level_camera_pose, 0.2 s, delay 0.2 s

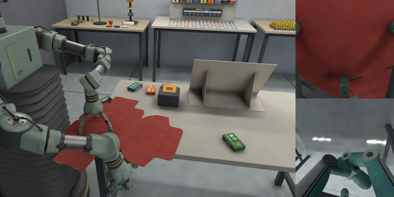R -68 750 574, 28 96 -4, -67 22 71, 88, tips 0 30 94, -13 -7 112, -96 55 128. L -248 675 886, 0 100 0, 94 0 -35, 142, tips 0 83 146, 72 -42 146, -71 -42 146. Base. Camera 1469, 1 50 86, 100 -1 0
R483687393528596496433522571088t500500500i500500500m500500500 L438669472500600500594500465142t500500500i500500500m500500500 B500500500

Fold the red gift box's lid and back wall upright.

R484680396528596497433522571094t500498508i495496486m495503495 L438672472500600500594500465142t500498501i499503501m499501500
